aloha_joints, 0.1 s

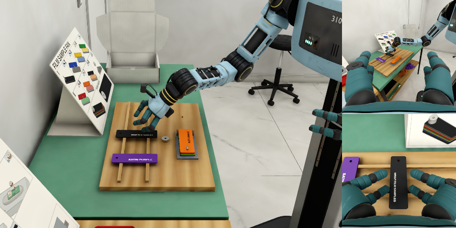R joints 23 15 -25 85 -10 -71 140, 625 -243 65, 63 -28 -72, -40 -92 0, 39, tips 19 -27 112, 19 28 112, -19 27 112, -19 -27 112. L joints 5 118 -46 115 26 74 130, 354 279 315, 23 -97 -7, -97 -22 -7, 112, tips 19 66 131, 19 -66 131, -19 -66 131, -19 66 131. Torso joints 802. Base. Camera 1024 788 719, -40 -78 -48, -90 44 3
[0.095, 2.055, -0.798, 2.010, 0.451, 1.283, 2.263, 1.00, 0.019, 0.066, 0.131, 0.019, -0.066, 0.131, -0.019, -0.066, 0.131, -0.019, 0.066, 0.131, 0.408, 0.255, -0.438, 1.487, -0.168, -1.232, 2.438, 0.35, 0.019, -0.027, 0.112, 0.019, 0.028, 0.112, -0.019, 0.027, 0.112, -0.019, -0.027, 0.112, 0.802, 0.000, 0.000, 0.000]

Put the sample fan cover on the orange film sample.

[0.095, 2.054, -0.798, 2.010, 0.450, 1.284, 2.264, 1.00, 0.019, 0.066, 0.131, 0.019, -0.066, 0.131, -0.019, -0.066, 0.131, -0.019, 0.066, 0.131, 0.409, 0.252, -0.440, 1.483, -0.176, -1.233, 2.442, 0.35, 0.019, -0.027, 0.112, 0.019, 0.028, 0.112, -0.019, 0.027, 0.112, -0.019, -0.028, 0.112, 0.802, 0.000, 0.000, 0.000]
